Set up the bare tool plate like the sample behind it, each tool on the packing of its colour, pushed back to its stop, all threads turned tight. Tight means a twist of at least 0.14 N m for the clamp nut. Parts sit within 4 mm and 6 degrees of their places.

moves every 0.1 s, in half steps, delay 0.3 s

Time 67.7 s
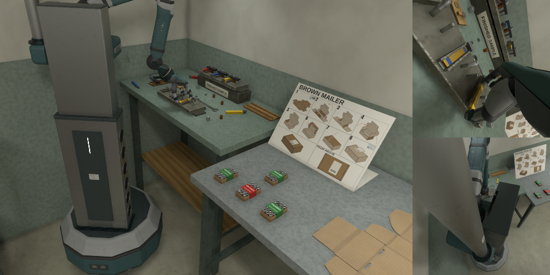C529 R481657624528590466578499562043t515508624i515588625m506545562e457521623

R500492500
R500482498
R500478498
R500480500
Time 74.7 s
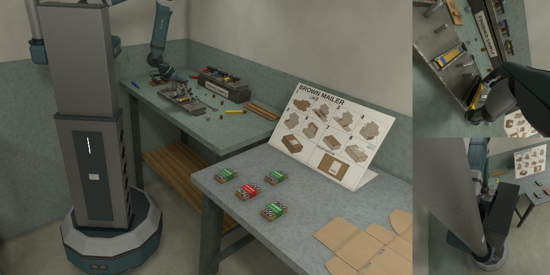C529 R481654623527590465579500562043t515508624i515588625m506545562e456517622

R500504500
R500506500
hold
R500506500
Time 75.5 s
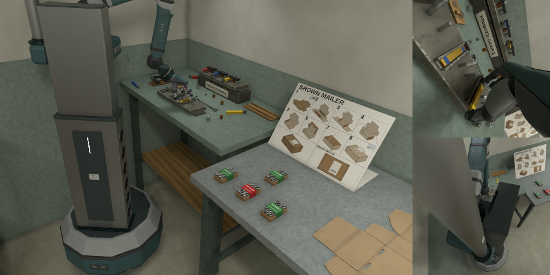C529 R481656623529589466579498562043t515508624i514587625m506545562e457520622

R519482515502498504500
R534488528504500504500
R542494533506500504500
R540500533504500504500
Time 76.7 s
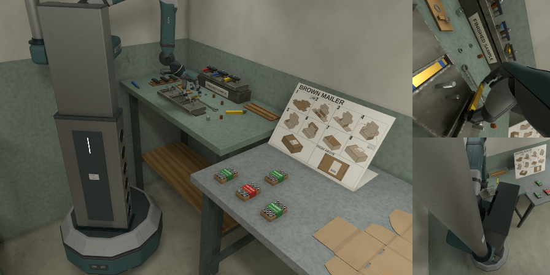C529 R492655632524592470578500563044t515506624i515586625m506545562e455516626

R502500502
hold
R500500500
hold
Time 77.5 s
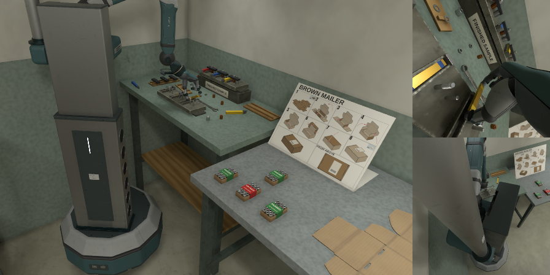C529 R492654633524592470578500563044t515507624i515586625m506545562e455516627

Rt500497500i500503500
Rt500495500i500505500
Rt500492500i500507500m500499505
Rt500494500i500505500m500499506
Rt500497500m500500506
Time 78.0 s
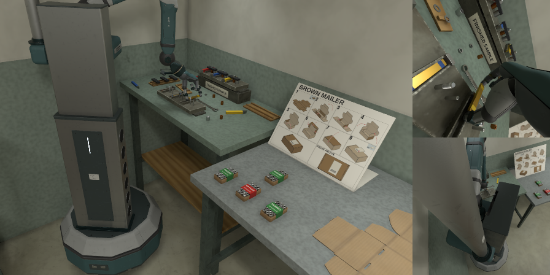C529 R492655633524592470578500563048t515504624i515589625m506545562e455516627

Rm500500506
Rm500500506
hold
hold
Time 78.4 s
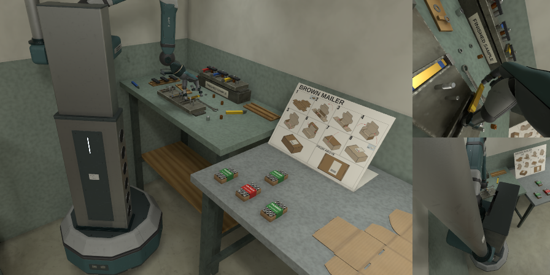C529 R492655633524592470578500563056t515498624i515595625m506544568e455516627

R500498500t500513500i500489500m500500501
R500496500
Rt500507500i500494500
Rt501503500i501498500
Rt500507500i501492500m500500497
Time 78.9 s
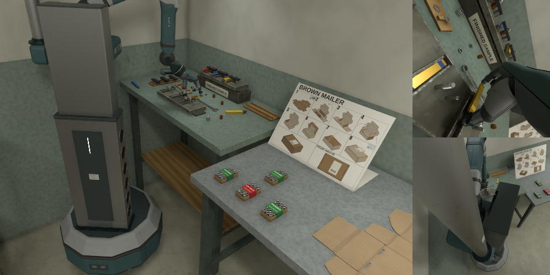C529 R492654633524592470578500563053t515500624i515593626m506544574e455516627

Rt500512500i501488500
Rm500500497
Rt501515500i501486500m500500497
Rm500500497
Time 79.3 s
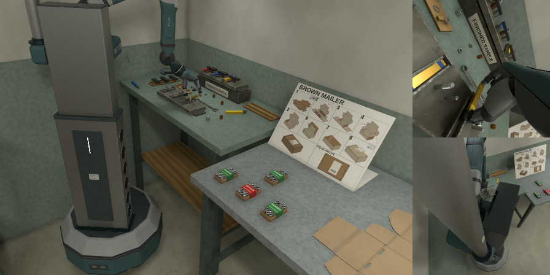C529 R492654633524592470578500563045t516506624i515588625m506544573e455516627

Rm500500497
R498498500m500500497
R494492498
R488484493500502500500m500500497
R477488481498502498500
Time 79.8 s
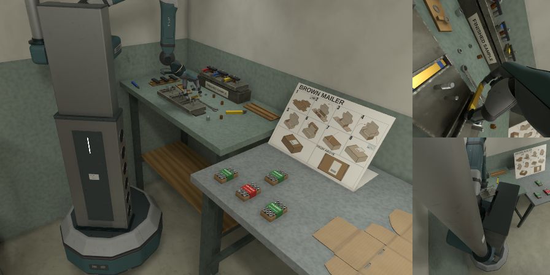C529 R492654633524592470578500563043t515508625i515587626m506544568e455516627

R464496472496500496500m500500497
R460500469494500496500
R464500472496500496500
R471506476496500498500
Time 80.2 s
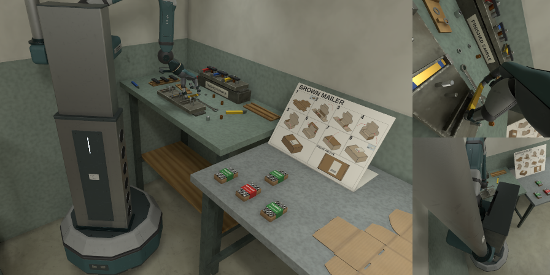C529 R490652631524592469578500562043t515508625i515587626m506544565e454514625

R479510483
R491512491498500500500
R496512498
hold
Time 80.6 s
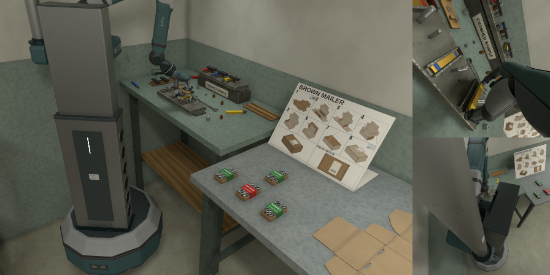C529 R482652625527590466578500562043t515507625i515587626m506544563e455515623

R500502500
hold
hold
R502502498
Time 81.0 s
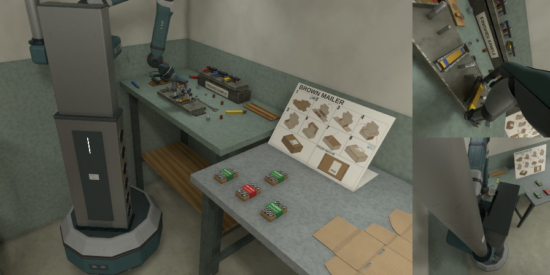C529 R481655624527590466578500562043t515507625i515587626m506544563e456518623

R502504498
R500506498
R500506500
R500508500
R500508500
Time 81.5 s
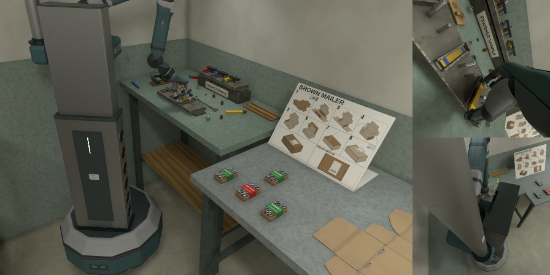C529 R481655624527590466578500562043t515507625i515587626m506544563e456518622

hold
R500502498
hold
hold
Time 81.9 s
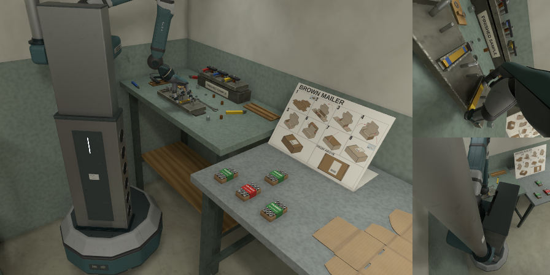C529 R481657624527590466578500562043t515508625i516587626m506544563e457520623

hold
Rt500510500i500489500m500501500
R498500498t500503500i500496500
R498500496t500499500i500501500m500499500
R496500496t500497500i500503500m500499500
R498498498500502496500t500495500i500505500
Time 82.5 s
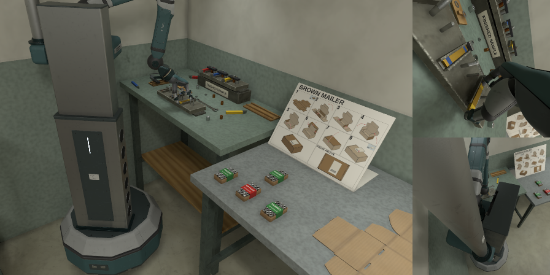C529 R481657624527590466578500562044t515507625i516587626m506544563e457520623

R500498498503502490500t500493500i500506500m500500505
R500498498503500486500i499507500m500500506
R498496500503500482500m500500506
R498496500503500480500i499501500m500500506
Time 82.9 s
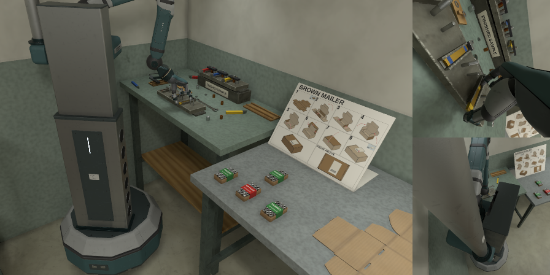C529 R480657623529590466579498562049t515503625i516591626m506544563e457520622

R500496500503500480500i500500499m500500505
R502496502505502482500m500500504
R506496504505502484500i500500499
R508496506505500486500
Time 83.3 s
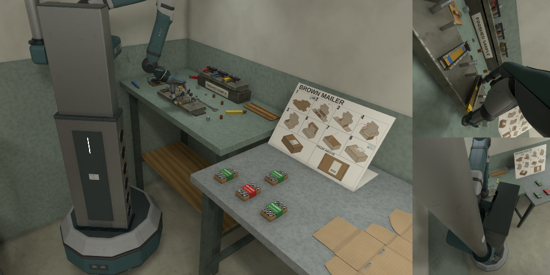C529 R481656623540586468578487561056t515499625i515596626m506543571e460525623

R507496508505500488500
R511498511504500494500
R515500513
R513498511502500500500
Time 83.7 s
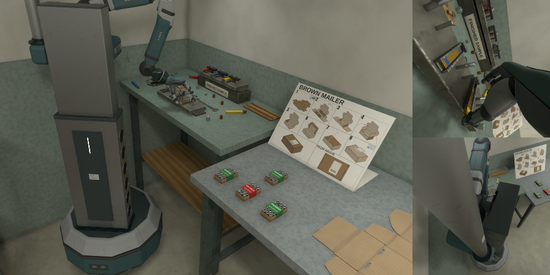C529 R482654624549582470576476560056t515499625i515595625m506543574e461531623

R509498509
hold
R502500502500500500500
Rt500501500
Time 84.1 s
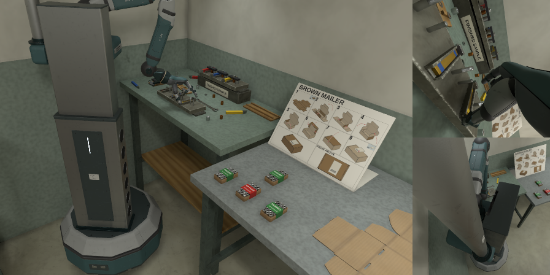C529 R485654627550582473576474560056t515498625i515595625m506543574e461531625

Rt500502500
R500498500t500506500i500493501
R496490498t500512500
R494476496t500512500i500493500
R494454496t500504500i500496500
R500440496502502502500t500504500i500496500
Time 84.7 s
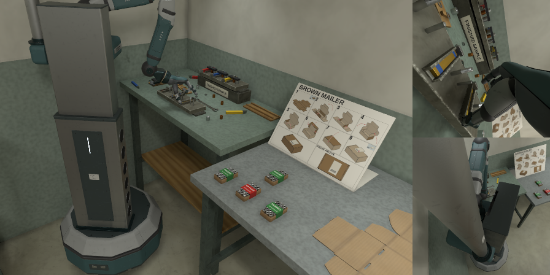C529 R485654627550582473576474560055t515499624i515594625m506543574e461531625

R516442493510510503500t500501500i500498500
R535456490520518505500t500505500i500495500m500500499
R545478489526522506500t500501500i500499500m500501500
R549494489528524506500t500506500i500493500m500500499
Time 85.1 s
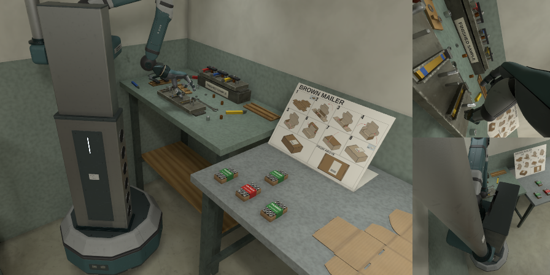C529 R484645626549582473576474559042t516508624i515586625m506543574e458521624

R549502489528524506500t500499500i500499500m500500501
R549506489528524504500
R547508487528524504500i500503500
R547506487528524504500
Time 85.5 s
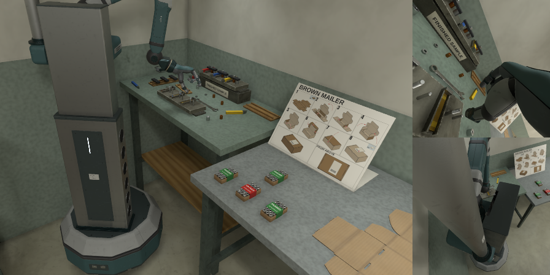C529 R493640624543588481585468542037t515512625i515583626m506544574e454513620

R547506487528524504500i500501500
R547508487530524504500
R547508489530524504500
R547508487528522504500
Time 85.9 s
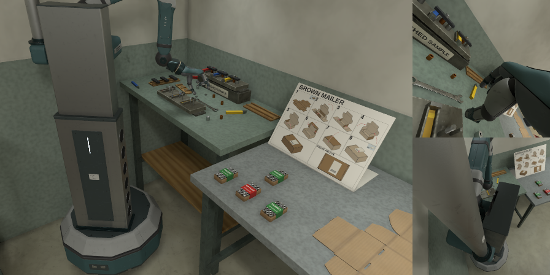C529 R503642622537593493592465519038t516510625i515583626m506543574e455514617

R547506487528522504500
R545508487528524502500
R545508487528524502500
R547508485528524502500
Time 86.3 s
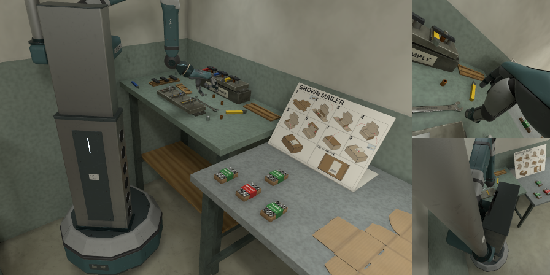C529 R513643620534594507594466495038t516510625i515583626m506543574e456516614

R547508485528524502500
R547510487528522502500
R547510487528522502500
R545510487528524502500
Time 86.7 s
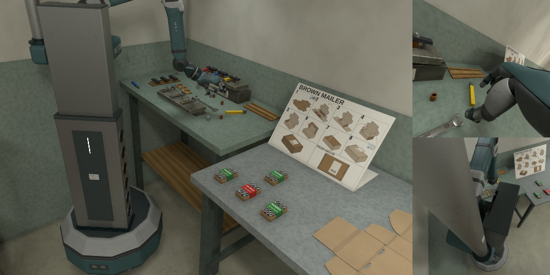C529 R523645618535591521592472472038t516510625i515583626m506543574e458520612

R545508487530524502500
R545510487528522502500
R543514487526520502500
R537518488522518501500
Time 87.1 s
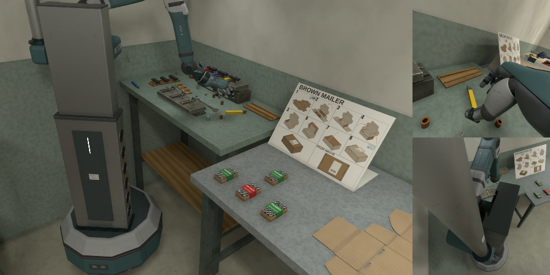C529 R533647616538586534586481452038t516510625i515583626m506543574e460525610

R527528492516514499500
R516534493510510499500
R508532497506504500500
R502524498502502500500
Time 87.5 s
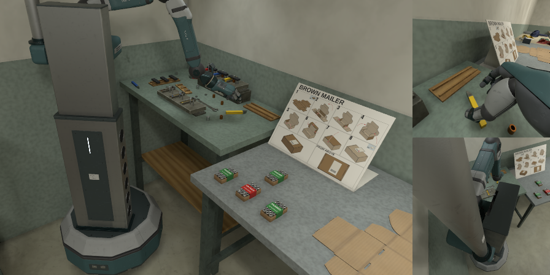C529 R542650615542579544577494437038t516510625i515583626m506543574e462531609

R498512498
hold
hold
R500500500
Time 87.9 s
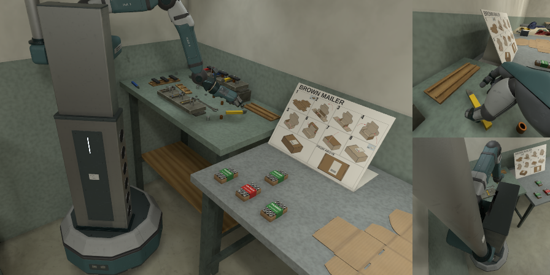C529 R545656614545577546574497433038t516510625i515583626m506543574e464538608

R500502500t500505500i500495500
R500510500
R500520500500500498500i500495500
R500528500t500504500i500495500
R500532500i500495500
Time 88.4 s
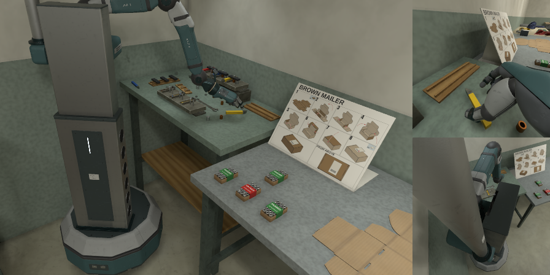C529 R545657614545577546574497433037t516511625i515582626m506543574e464538608

R500526500t500504500i500495500
R498518498t500504500i500494500
Rt500504500i500494500
R500502500t500504500i500494500
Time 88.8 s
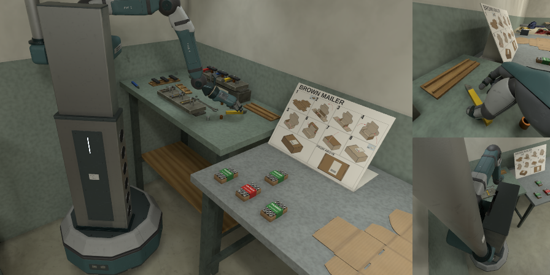C529 R545662614545576546574496433028t516516625i515575626m506543574e465544608

R500500500t500505500i500494500
Rt499505500i500494500
Rt499505500i500494500
Rt499505500i500494500
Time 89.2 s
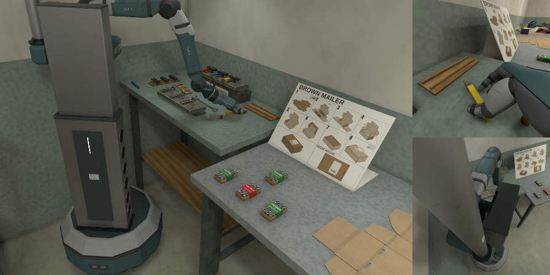C529 R545665614545576546574496433020t516521625i515569626m506543574e465546608

Rt500505500
Rt500503499i500496499
Rt501508498i502491497m500500498
Rt501513496i503486495m500500497
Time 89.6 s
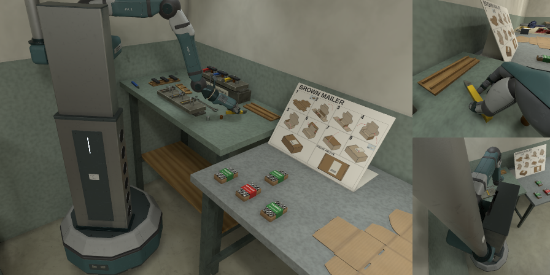C529 R545665614545576546574496433012t515526625i515562626m506543574e465546608

Rt501515496i503485495m500500497
Rt501514496m500500497
Rm500500497
Rt502513496i501487495m500500497
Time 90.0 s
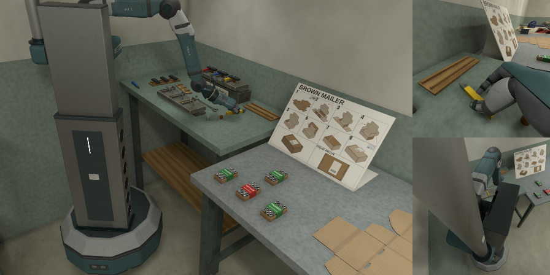C529 R545665614545576546574496433005t516530624i516557625m506544573e465546608

Rm500500497
Rm500500497
hold
Rt503513496m500500497
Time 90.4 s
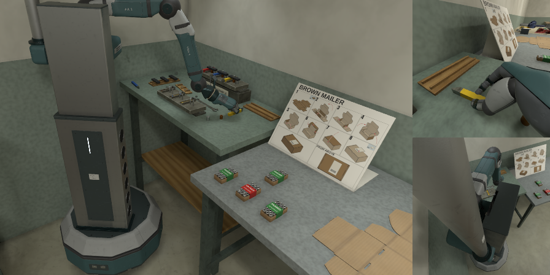C529 R545665614545576546574496433003t514532623i517556625m506544569e465546608

hold
hold
R500500500498498502500m500501498
R502498500494494506500
R502498502488490507500
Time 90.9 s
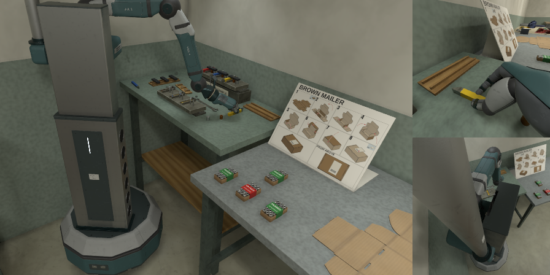C529 R545665614545576546574496433003t514532623i516556625m507544565e465546608

R504498502485486511500
R504498502481484515500
R504498502477480517500
R504498504477476517500
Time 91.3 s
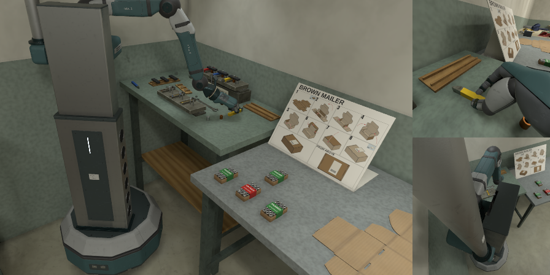C529 R545665614540581543578495437003t515532623i516556625m507545563e465545608

R504498504477476515500
R504498504477474513500
R504498504475474510500
R504498504477472511500
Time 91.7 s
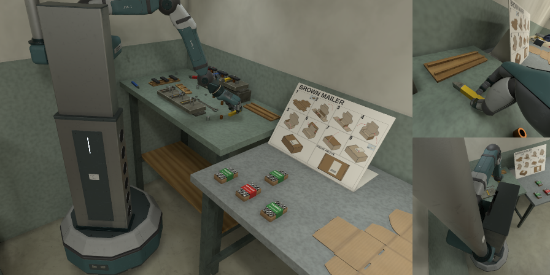C529 R545665614524591534587496451004t516532623i516556625m507545563e465542609

R504500504477472509500
R502500504478472507500
R502500506478472505500
R502500506478470505500
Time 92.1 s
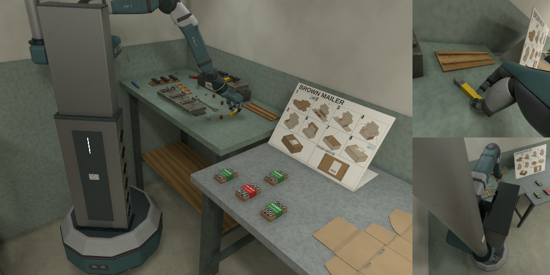C529 R546665614511597521595496470004t517532624i516556625m507545563e464541609

R500500506478470503500
R500500504478470501500
R500500504478470501500
R500500506478470499500
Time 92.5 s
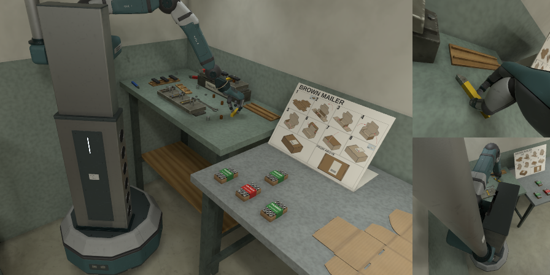C529 R546665615504600506600496491004t518532624i516556625m507545563e465541611

R500502506478470497500
R498502506478470497500
R496502504478472495500t498513496m500500499
R496502504476472493500
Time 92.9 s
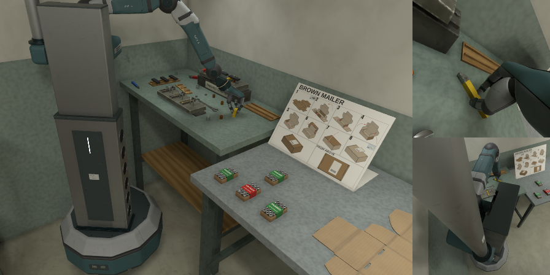C529 R546665615506599490599496514004t518532624i516556625m507545563e464541612

R498502504476472493500
R498502504477472491500
R496502504477474489500
R496502504479476489500
